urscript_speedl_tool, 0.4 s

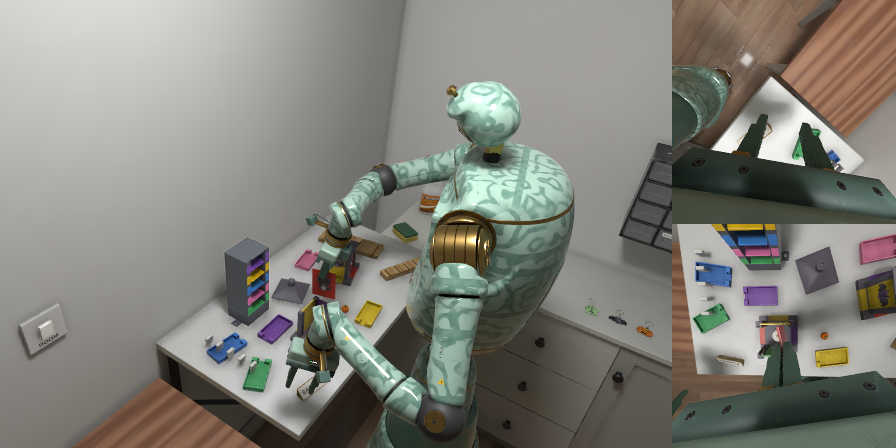R 27 861 1087, -21 97 10, 34 -2 94, 1. L -17 961 791, -26 96 -1, -96 -26 7, 45. Base. Camera 1082, 4 54 84, 100 -7 0

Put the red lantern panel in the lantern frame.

speedl(in_tool([-0.020, -0.137, 0.034, -0.09, 0.08, 0.43]), a=5) # right
rq_move(254) # right
speedl(in_tool([0.000, 0.000, 0.000, 0.00, 0.00, 0.00]), a=5) # left
rq_move(151) # left
set_base([0.000, 0.000, 0.000])
